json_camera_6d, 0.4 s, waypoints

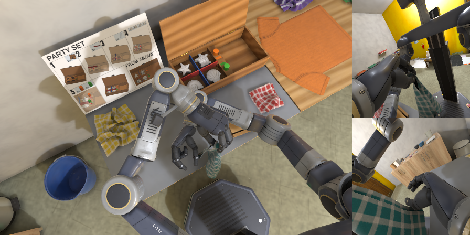R 48 166 777, 35 93 -10, -94 34 -10, 25, tips 15 27 124, 23 67 125, 6 67 125, -10 40 66, -21 39 60. L 120 82 630, 33 72 61, -79 -15 60, 0, tips 16 -43 122, 24 -54 124, 6 -52 124, -10 -43 56, -22 -42 51. Base. Camera 946, -1 -32 -95
{"right": {"position": [0.048, 0.166, 0.777], "rotation": [0.056, -0.131, -0.990, -0.936, 0.337, -0.097], "gripper": 0.025, "thumb": [0.015, 0.027, 0.124], "index": [0.023, 0.067, 0.125], "middle": [0.006, 0.067, 0.125], "ring": [-0.010, 0.040, 0.066], "little": [-0.021, 0.039, 0.060]}, "left": {"position": [0.120, 0.082, 0.630], "rotation": [-0.520, 0.679, -0.519, -0.788, -0.147, 0.598], "gripper": 0.000, "thumb": [0.016, -0.043, 0.122], "index": [0.024, -0.054, 0.124], "middle": [0.006, -0.052, 0.124], "ring": [-0.010, -0.043, 0.056], "little": [-0.022, -0.042, 0.051]}, "base": [0.000, 0.000, 0.000]}

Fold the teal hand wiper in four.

{"right": {"position": [0.047, 0.166, 0.777], "rotation": [0.056, -0.131, -0.990, -0.936, 0.337, -0.097], "gripper": 0.025, "thumb": [0.015, 0.027, 0.124], "index": [0.023, 0.067, 0.125], "middle": [0.006, 0.067, 0.125], "ring": [-0.010, 0.040, 0.066], "little": [-0.021, 0.039, 0.060]}, "left": {"position": [0.120, 0.082, 0.630], "rotation": [-0.520, 0.678, -0.519, -0.788, -0.147, 0.597], "gripper": 0.000, "thumb": [0.017, -0.051, 0.119], "index": [0.022, -0.050, 0.123], "middle": [0.006, -0.049, 0.122], "ring": [-0.010, -0.043, 0.056], "little": [-0.021, -0.042, 0.051]}, "base": [0.000, 0.000, 0.000]}
